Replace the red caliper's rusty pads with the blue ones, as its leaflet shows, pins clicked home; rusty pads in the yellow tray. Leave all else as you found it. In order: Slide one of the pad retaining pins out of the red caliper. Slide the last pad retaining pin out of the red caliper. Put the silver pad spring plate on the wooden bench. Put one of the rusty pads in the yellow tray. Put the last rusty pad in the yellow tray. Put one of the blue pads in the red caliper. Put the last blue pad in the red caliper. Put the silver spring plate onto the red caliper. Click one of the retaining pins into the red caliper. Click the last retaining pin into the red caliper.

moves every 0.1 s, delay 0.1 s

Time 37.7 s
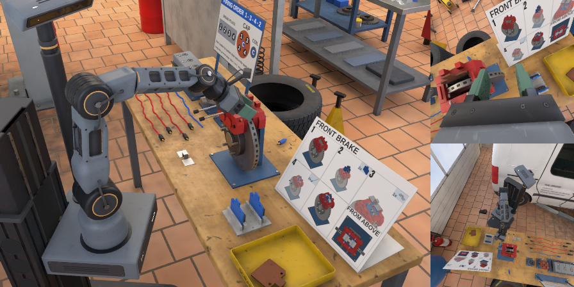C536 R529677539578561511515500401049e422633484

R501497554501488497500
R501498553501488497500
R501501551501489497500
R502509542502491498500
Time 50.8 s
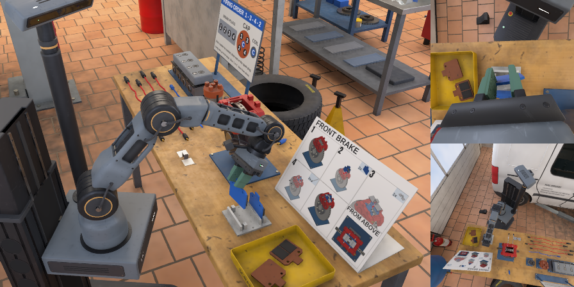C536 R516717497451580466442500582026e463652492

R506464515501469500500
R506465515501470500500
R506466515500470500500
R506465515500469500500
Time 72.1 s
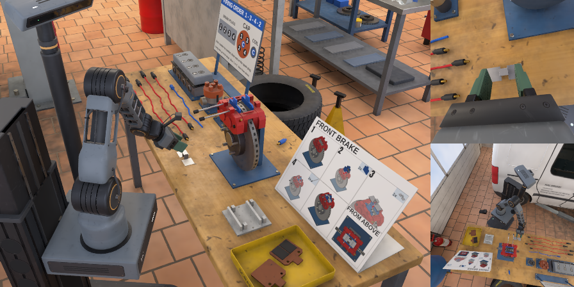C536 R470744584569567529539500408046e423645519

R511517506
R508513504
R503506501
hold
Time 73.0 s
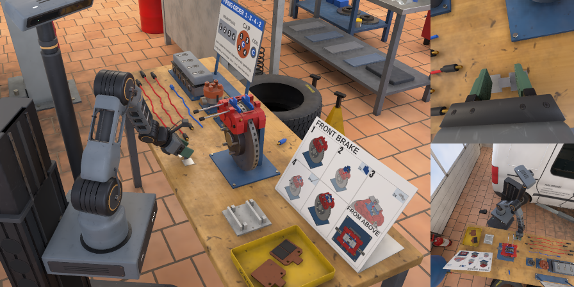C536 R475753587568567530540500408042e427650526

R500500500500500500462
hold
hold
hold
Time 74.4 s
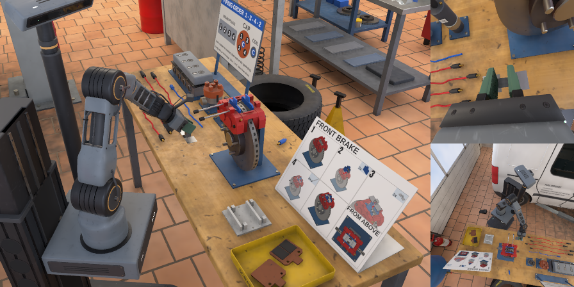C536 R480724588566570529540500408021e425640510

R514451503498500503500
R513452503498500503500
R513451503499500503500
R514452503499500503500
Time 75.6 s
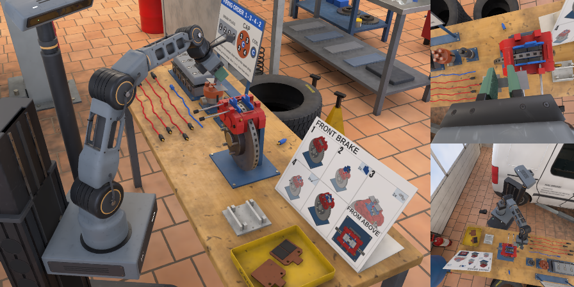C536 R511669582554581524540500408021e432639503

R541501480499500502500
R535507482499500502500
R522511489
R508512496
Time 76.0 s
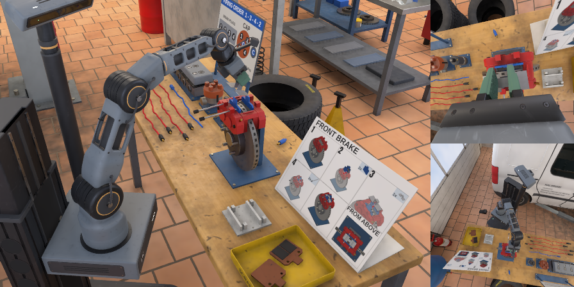C536 R527671573551583523540501409021e440642504

R501507499
hold
hold
hold
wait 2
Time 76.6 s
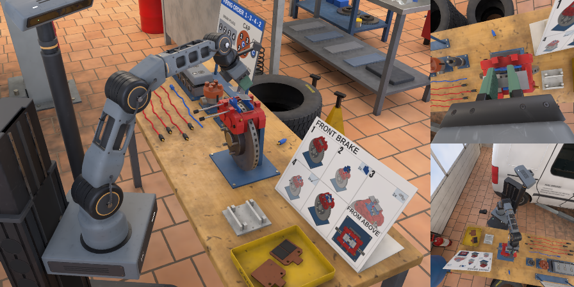C536 R528673573551583523540500408021e441642504

hold
R500501499501501500500
R500503498501501501500
R500505499
R501506500
R503506501
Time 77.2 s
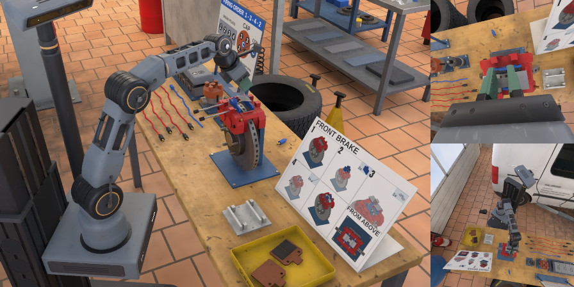C536 R528675572551583523539502408021e441642504

R504506501
R502506501
R500505500
R498504499500500499500
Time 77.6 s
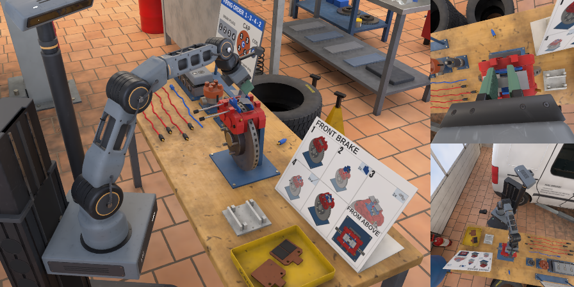C536 R529677573550583523539501408021e442643504

R496505498501500498500
R496504499502500497500
R498504500502501496500
R501504500502500496500
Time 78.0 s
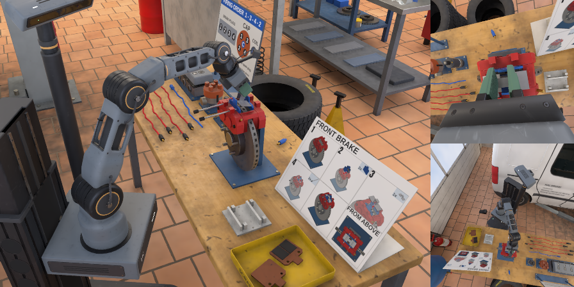C536 R528679572553581524539502408021e440641503

R502504500502500496500
R501505499503501493500
R498505499505501489500
R496504498505500488500
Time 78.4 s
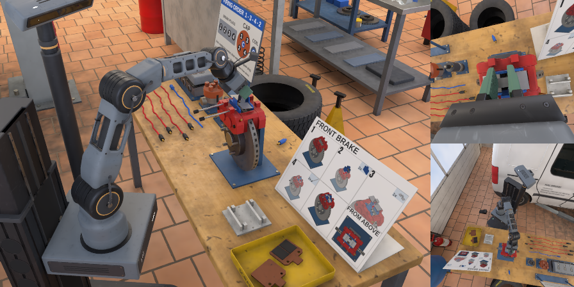C536 R529682572560576526539501408021e438640501

R496504497505500490500
R499503496503500495500
R501501495
R502501496
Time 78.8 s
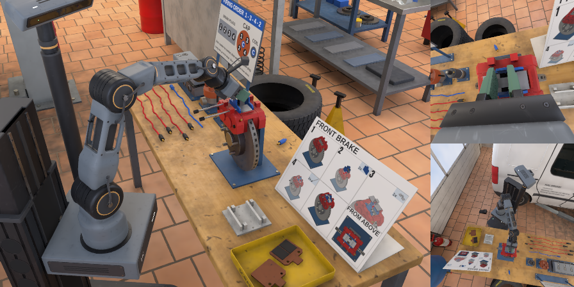C536 R527683571570565531539502408021e433637497

hold
hold
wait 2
R501500499499500499513
hold
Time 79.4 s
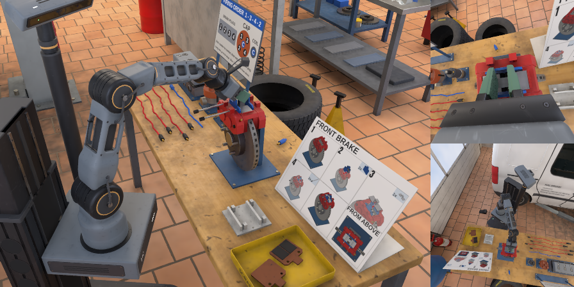C536 R527683571570565531539502408021e433637497

R501500499
R500498499
R498487499
R494477498500500500496
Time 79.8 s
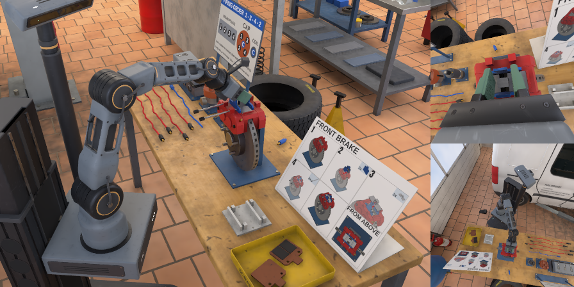C536 R528683571570564531539501408034e433637497

R482479494501500498500
R469488491502500496500
R459499490502500495500
R454509489502500495500
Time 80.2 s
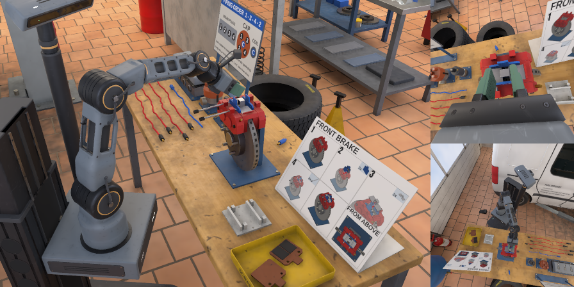C536 R520675568572562532539501408030e426635491

R453514487502501494500
R454514487503501494500
R457513489503500495500
R462512490502500495500
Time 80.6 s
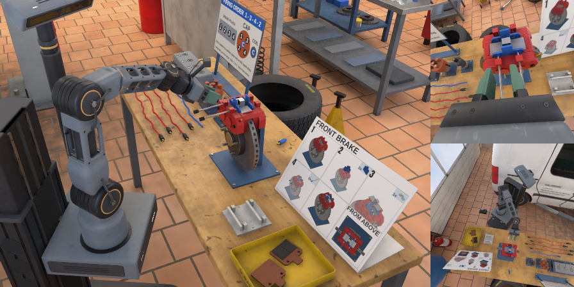C536 R499680564578553534539501408030e415633479

R473508493501500496500
R484505496
R493503498500500500500
hold
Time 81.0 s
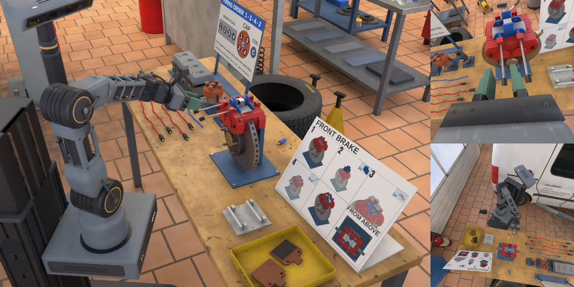C536 R486684561581548535539501408030e411633471

hold
hold
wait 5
R500501501
hold
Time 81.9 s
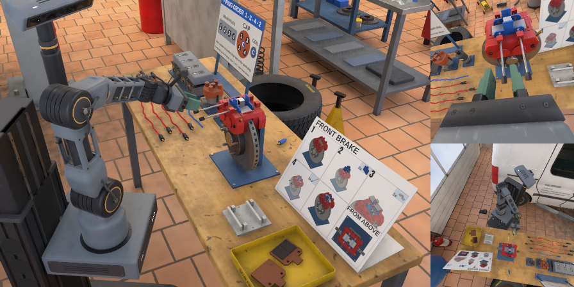C536 R485684561580548535539501408030e411633471

hold
hold
R499508500
R499515501
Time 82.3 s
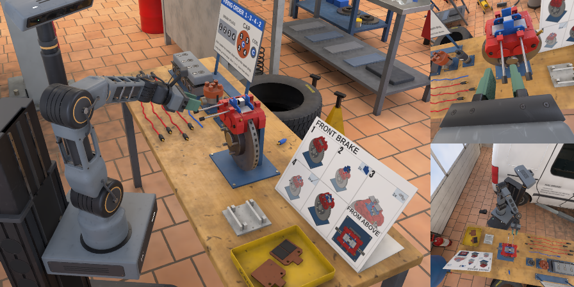C536 R485685561580548535539501408030e411633471

R500516501499501500500
R500513501
R500507500500500501500
hold
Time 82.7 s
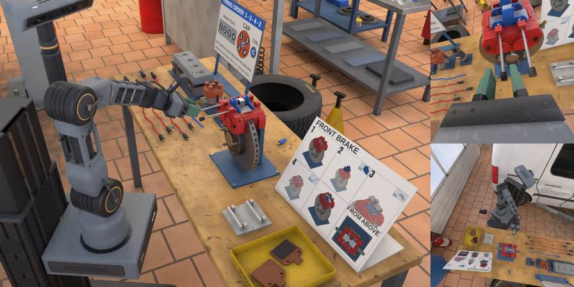C536 R485691562581549534538501408030e412633474

hold
R500501500500500500470
hold
R500500500
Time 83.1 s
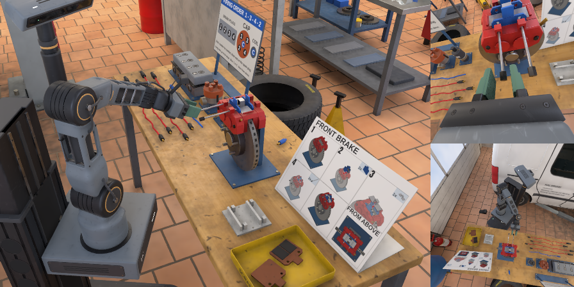C536 R485691562580549534539501408030e412633474

hold
hold
hold
hold
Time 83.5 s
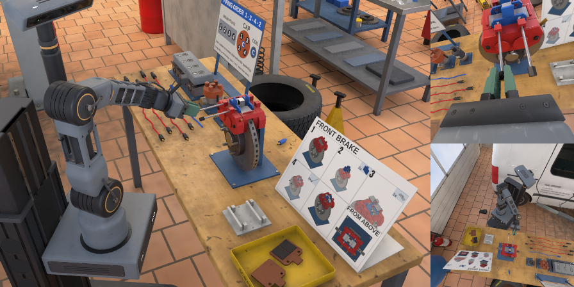C536 R485691562580549534539501408011e412633474

hold
R500498500499500501500
R501497499498499503500
R502496500499499504500
R503496501499499503500
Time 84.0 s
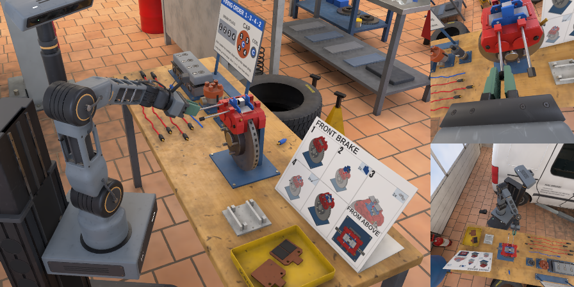C536 R486690561578552534539501408011e412633474

R507498503
R512499505
R517499508
R519499509
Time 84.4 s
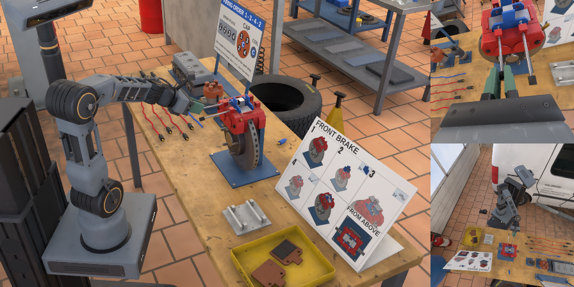C536 R490690563577554534540501408011e413633476

R520499510
R522499511
R525499513
R525498513
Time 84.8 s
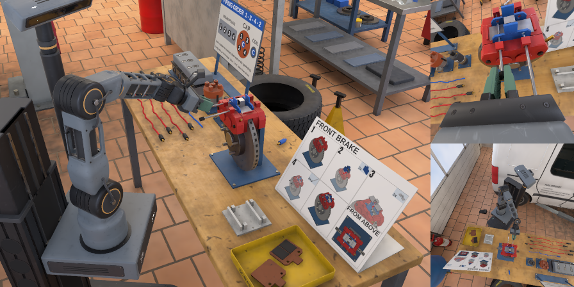C536 R498690566577554533540500408011e416633482

R523498512
R522498512
R519498511
R516498509
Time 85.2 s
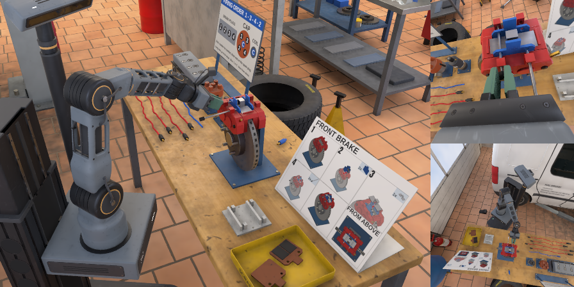C536 R506690570577555533540500408011e421634488

R511498507
hold
hold
R505498504
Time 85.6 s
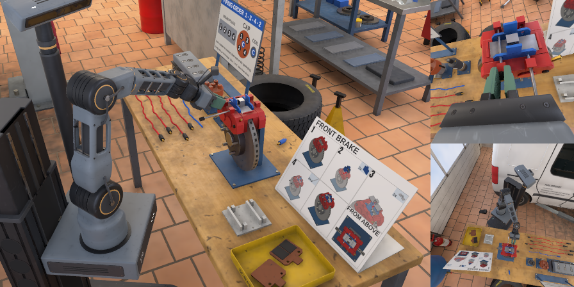C536 R507690570577555533539500408011e422634490

R501498502
R499498501
R497498500
hold
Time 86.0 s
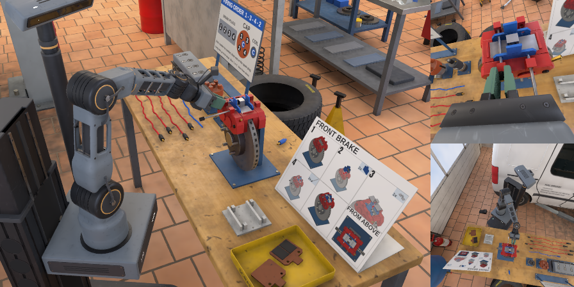C536 R507690570577554533539501408011e422634489

hold
R497498500500500500519
hold
hold
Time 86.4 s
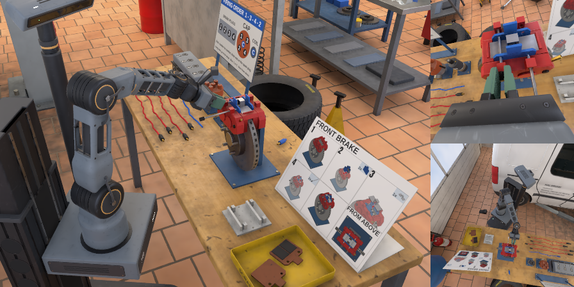C536 R507690570577554533539500408011e422634489

hold
hold
hold
hold
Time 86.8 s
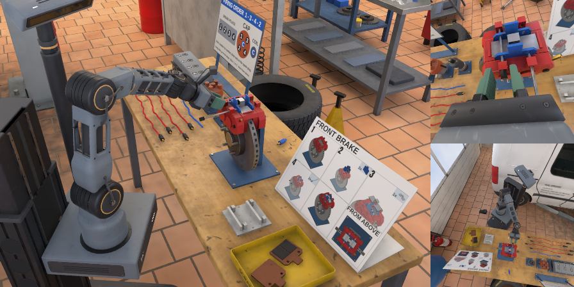C536 R506689570577554534540501408030e421634489

hold
R497496498
R491488495
R486480490
R483476485501500499500
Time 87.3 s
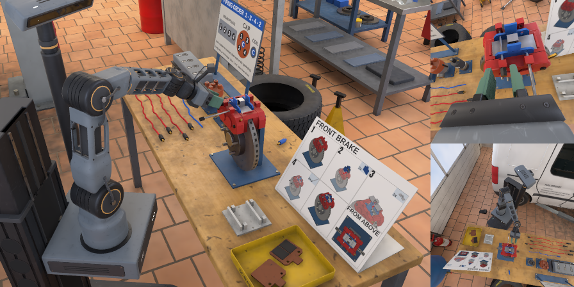C536 R503686569577554533540500408030e420634487

R481480477501500498500
R481488467501500498500
R484499466501500498500
R487511471501500498500
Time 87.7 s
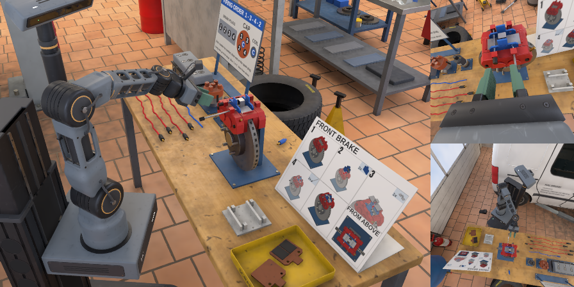C536 R495678557579551535540501408030e411633474

R490515480501500498500
R494511487
R497506493
R499503498
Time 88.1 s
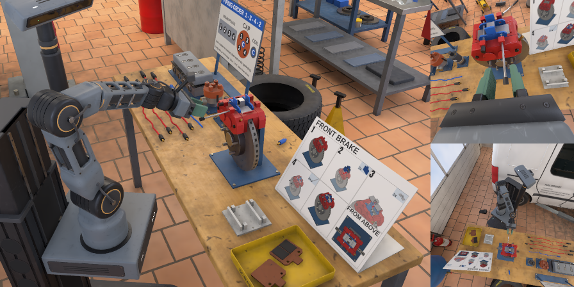C536 R491683550580549535540501408030e406635465

R500501500
hold
hold
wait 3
R500508500
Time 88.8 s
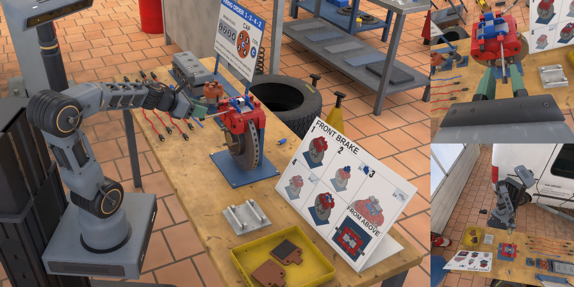C536 R491684549580549535540501408030e405635465

R500515500500501499500
R500516500
R499513500500501500500
R499507500
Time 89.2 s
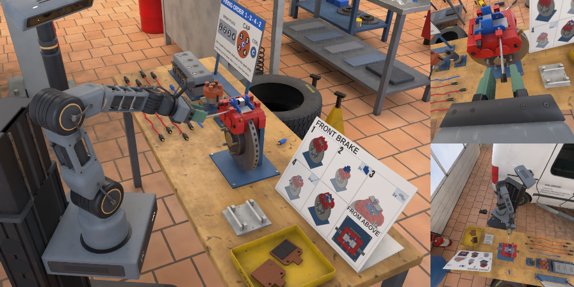C536 R491689549580548534539501408030e407634467

hold
R500500500
R500500500500500500470
hold
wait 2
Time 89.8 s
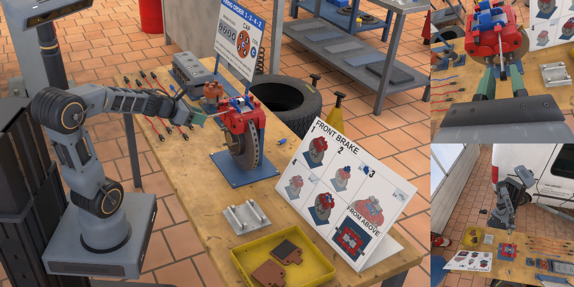C536 R490691550581549534538501408030e407634468

hold
hold
hold
hold
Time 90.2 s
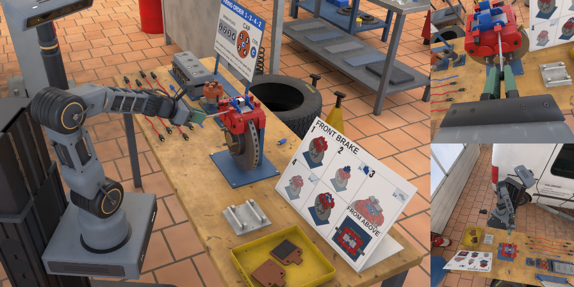C536 R490691550581549534538501408011e407634468

hold
hold
R501499500499500502500
R501497500498499503500
R502496500498499503500
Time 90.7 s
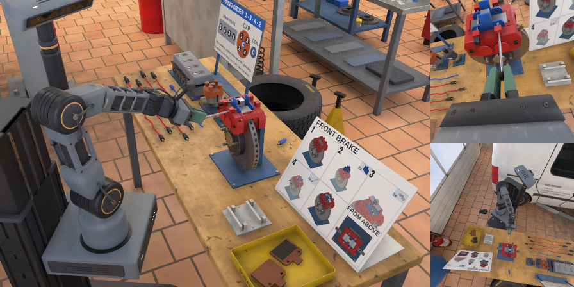C536 R491690550580550534539500408011e407634468

R503496501499500503500
R508498503499500502500
R512499505
R516500507
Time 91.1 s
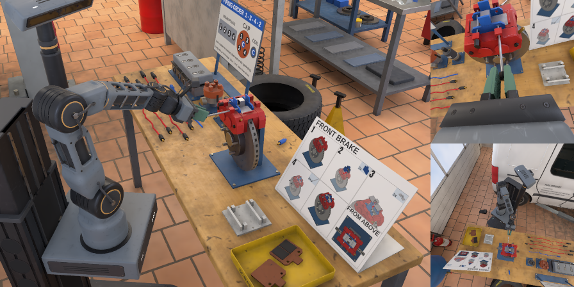C536 R493689550577554533539500408011e407634469

R519499509
R521499510
R522499511
R525498512501500499500
